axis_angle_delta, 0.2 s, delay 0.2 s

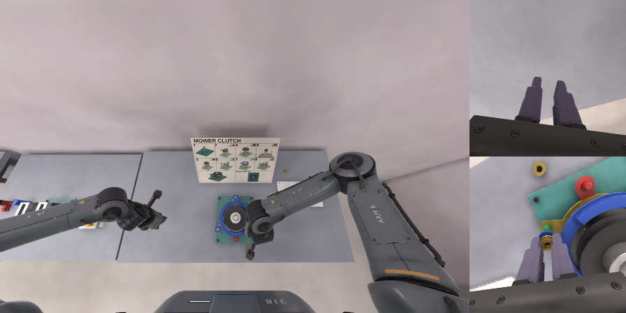R 191 -89 113, 0 0 -100, 21 98 0, 16. L 239 327 158, 0 0 -100, -50 -87 0, 20. Base. Head 0 67. Camera 218 0 901, 39 0 -92, 0 -100 0

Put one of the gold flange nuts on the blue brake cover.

right position: 0.0 0.0 -0.2; rotation: 0.01 0.00 -1.00 34.7; gripper: 0.0
left position: 0.0 0.0 0.0
base: 0.0 0.0 0.0
